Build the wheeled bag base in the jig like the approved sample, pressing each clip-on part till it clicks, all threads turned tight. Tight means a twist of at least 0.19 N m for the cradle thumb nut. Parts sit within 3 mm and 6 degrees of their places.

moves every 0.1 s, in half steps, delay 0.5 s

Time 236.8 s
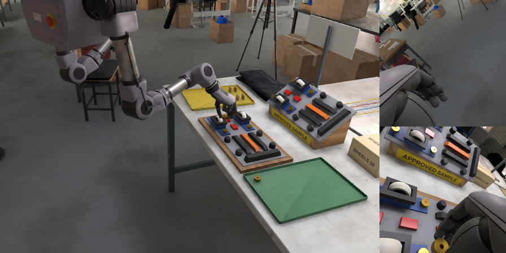C531 R541670557500600499600500492017t515530624i522561626m505562625r488543556l472540551e455634506 L409643667500600500495500400059t515491624i524416625m505416625r489460566l473462560e376633579

R490542527502488500500
R498526504
R502514498
R500504498
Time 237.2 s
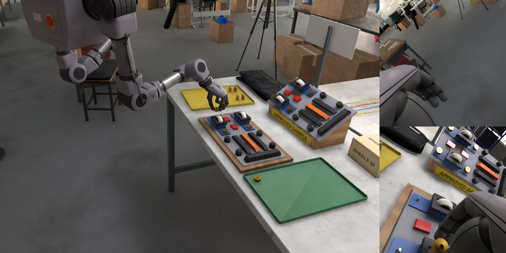C531 R534672579499600499599501512017t515530624i522561626m505562625r488543556l472540551e449632523 L409643667500600500495500400059t515491624i524416625m505416625r489460566l473462560e376633579

hold
hold
R500502500
R500504500502500502500
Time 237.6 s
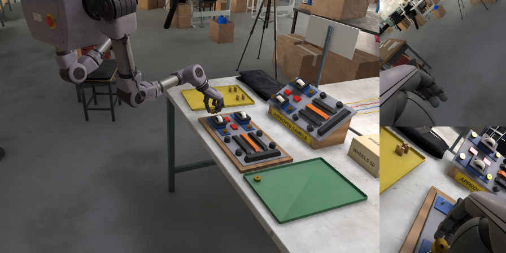C531 R532681587500600500598500522017t515530624i522561626m505562625r488543556l472540551e448632527 L409643667500600500495500400059t515491624i524416625m505416625r489460566l473462560e376633579

R500508500504500502500
R500510500
R500510500
R500510500
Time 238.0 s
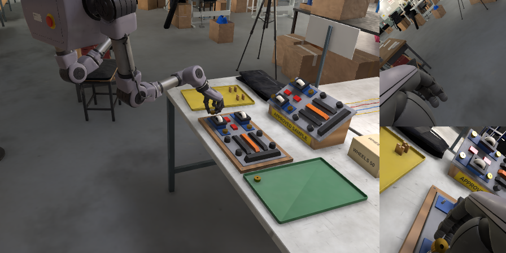C531 R532681586500600500598500522017t515530624i522561626m505562625r488543556l472540551e448632526 L409643667500600500495500400059t515491624i524416625m505416625r489460566l473462560e376633579

R500510500
R500512500
R500512500
R500510500
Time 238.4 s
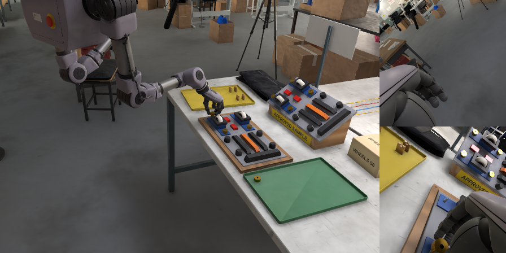C531 R531683586499600502598501522017t515530624i522561626m505562625r488543556l472540551e448632526 L409643667500600500495500400059t515491624i524416625m505416625r489460566l473462560e376633579

R500510500
R500510500
R500500500
hold
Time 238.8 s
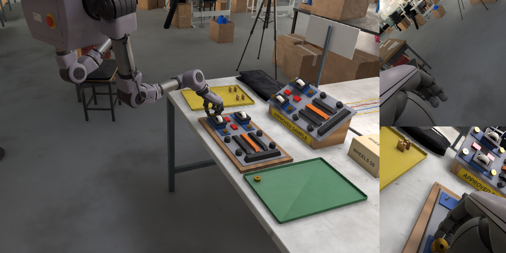C531 R532686587499600502598501522017t515530624i522561626m505562625r488543556l472540551e448632525 L409643667500600500495500400059t515491624i524416625m505416625r489460566l473462560e376633579

hold
hold
hold
Ri499492497l500501500
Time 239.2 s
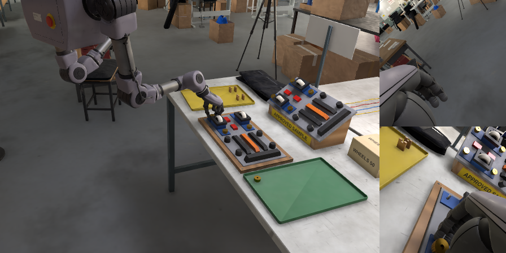C531 R532687587499600502598500522017t515529624i522560626m505561624r488543556l472540551e448632525 L409643667500600500495500400059t515491624i524416625m505416625r489460566l473462560e376633579

R502500500t501508498i500496499m500497499
R508500501500498500500t500499500i500500501m500500501l500499500
R512500501498484498500i500501500m500501500l500499500
R514498505496474496500
R515498511498480498500t500502499i500502499m500502499
R514500517t499502499i500503500m500503500
R520500520t500501499i501506500m500506500r500500501l500500501
R526498520t501502499i501510500m500507501r500499505l500499504
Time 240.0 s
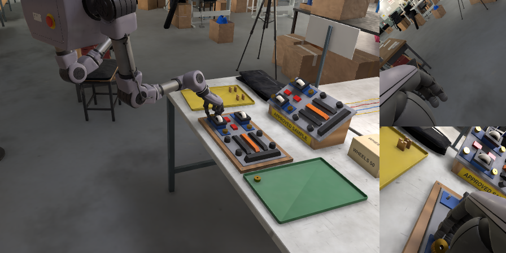C531 R532687587499600502598501522019t515527624i522561626m505561625r488543556l472540551e449632526 L409643667500600500495500400059t515491624i524416625m505416625r489460566l473462560e376633579

R529498513t501506499i501508500m500506501r500497506l500498506
R530498503t500509499r500497507
R527498490t498512499i500501500r500499505l500499504
R522498480t495513499m500501500r500500504l500500503
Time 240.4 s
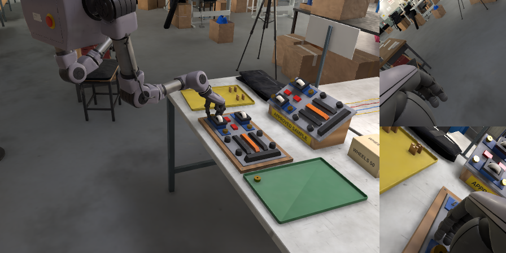C531 R534687588499600500594501534029t514519625i522562625m505563624r488543556l472539551e452632526 L409643667500600500495500400059t515491624i524416625m505416625r489460566l473462560e376633579

R512500473498498498500t493510499
R501500468t491506499
R485502469t492499500
R474506478t494495501
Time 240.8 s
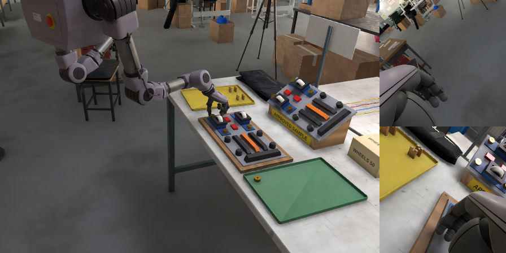C531 R538687592499600501594501534043t519513625i523572626m505571625r489540562l473538556e456630529 L409643668500600500495500400059t515491624i524416625m505416625r489460566l473462560e376633579

R473504488t496491502
R472504497t499488502
R475504508t501487502
R482504518t504489501
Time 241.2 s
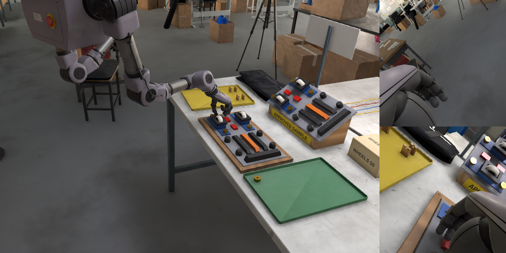C531 R541686588500600500594500534027t517530623i523572626m505571625r489540565l473538559e457631526 L410643668500600500495500400059t515491624i524416625m505416625r489460566l473462560e376633579

R496500522t505493501
R506498524
R516498521t504500500
R522498518t503503500
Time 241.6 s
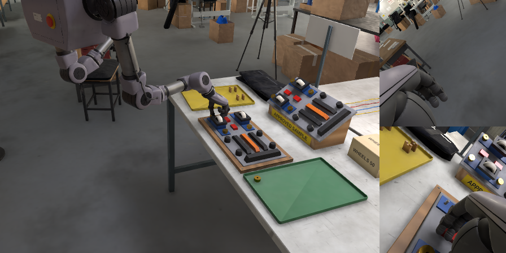C531 R537686585500600500594500535029t509527623i523572626m505571625r489540566l473538559e453632523 L410643667500600499495499400059t515491624i524416625m505416625r489460566l473462560e376633579

R525498510t503506500
R526498504t501510499
R525500492t499514499
R520498482t497516499
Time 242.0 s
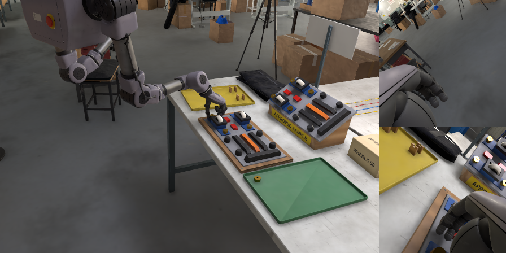C531 R535687589500600500594500535043t513514625i523572626m505571625r489540566l473538559e452632526 L409643667500600500495500400059t515491624i524416625m505416625r489460566l473462560e376633579

R512498473t495515499
R501500466t493511499
R493500465t488505499
R479504472t489497500
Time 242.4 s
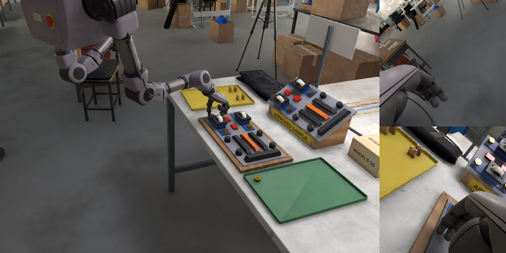C531 R538687592499600500594501534047t519509625i523572626m505571625r489540566l473538559e456630529 L409643668500600500495500400059t515491624i524416625m505416625r489460566l473462560e376633579

R470506485t491492501
R469506495t495488502
R474506506t499485502
R479506514t502485502
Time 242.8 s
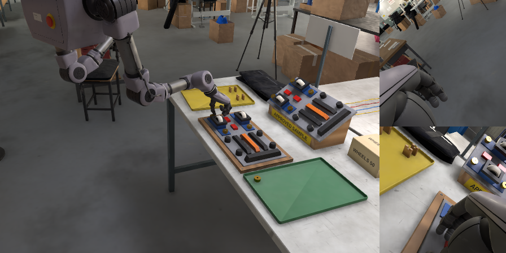C531 R540686589500600501594500534027t522530623i523572626m505571625r489540566l473538559e457631526 L409643668500600500495500400059t515491624i524416625m505416625r489460566l473462560e376633579

Rt505490501
Rt505494501
Rt504501501
R500500500t503504500
